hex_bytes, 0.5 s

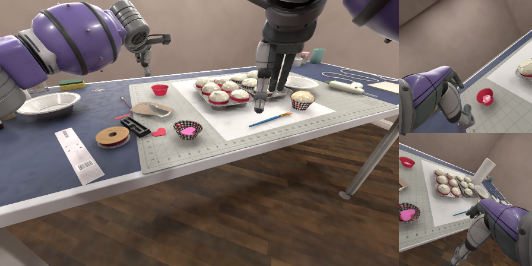R 124 123 319, 0 100 0, 40 0 91, 96, tips 15 -12 123, 21 106 124, 4 106 125, -13 107 122. L -179 150 637, -8 92 39, 19 40 -90, 28, tips 16 -17 107, 16 -76 108, 6 -43 74, -10 -40 66. Camera 281, 0 55 83, 100 0 0

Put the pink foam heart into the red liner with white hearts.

done
